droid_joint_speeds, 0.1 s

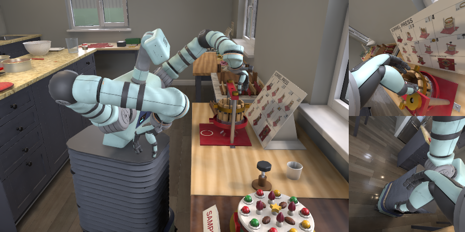R joints 35 131 -14 116 -82 136 -14, 320 -378 199, 0 0 -100, -97 26 0, 44, tips 13 11 105, 20 67 106, 6 68 106. L joints 150 51 -108 93 -127 137 -99, 548 156 257, 0 0 -100, -26 -97 0, 40, tips 13 -15 104, 20 -68 105, 5 -68 105. Torso joints 102. Base. Camera 653 -1048 629, -31 87 -39, 94 33 -2

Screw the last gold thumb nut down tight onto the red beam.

[0.00, 0.00, 0.01, 0.00, 0.00, 0.00, 0.01, 0.46, 0.000, 0.000, 0.000, 0.000, 0.000, 0.000, 0.000, 0.000, 0.000, 0.00, -0.15, 0.06, -0.05, 0.05, 0.04, 0.09, 0.46, -0.014, 0.012, 0.000, 0.000, 0.000, 0.000, 0.000, 0.000, 0.000, 0.000, 0.000, 0.000, 0.00]
